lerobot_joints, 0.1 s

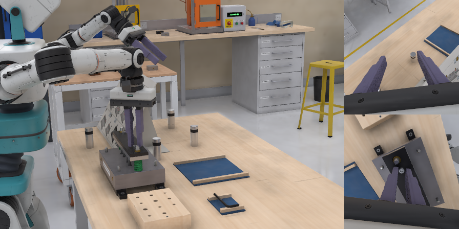R joints 122 56 -117 113 -74 83 -14, 416 -265 144, 0 0 -100, -91 41 0, 17. L joints 93 61 -65 114 81 -69 -153, 556 192 322, 67 -37 -64, -48 -88 0, 72. Torso joints 376. Base. Camera 307 -1744 636, 14 95 -27, 99 -16 -3
{"right_j1.pos": 121.7, "right_j2.pos": 56.0, "right_j3.pos": -117.1, "right_j4.pos": 112.8, "right_j5.pos": -74.2, "right_j6.pos": 83.2, "right_j7.pos": -14.2, "right_grip.pos": 13, "left_j1.pos": 93.2, "left_j2.pos": 60.8, "left_j3.pos": -64.9, "left_j4.pos": 114.0, "left_j5.pos": 81.1, "left_j6.pos": -69.4, "left_j7.pos": -152.8, "left_grip.pos": 56, "t1.pos": 376.0, "forward.pos": 0.0, "left.pos": 0.0, "turn_left.pos": 0.0}

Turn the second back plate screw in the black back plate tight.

{"right_j1.pos": 120.2, "right_j2.pos": 56.7, "right_j3.pos": -114.9, "right_j4.pos": 113.2, "right_j5.pos": -74.7, "right_j6.pos": 84.4, "right_j7.pos": -40.5, "right_grip.pos": 13, "left_j1.pos": 93.3, "left_j2.pos": 60.7, "left_j3.pos": -64.8, "left_j4.pos": 113.9, "left_j5.pos": 81.2, "left_j6.pos": -69.5, "left_j7.pos": -152.8, "left_grip.pos": 56, "t1.pos": 375.1, "forward.pos": -0.1, "left.pos": 0.0, "turn_left.pos": 0.0}
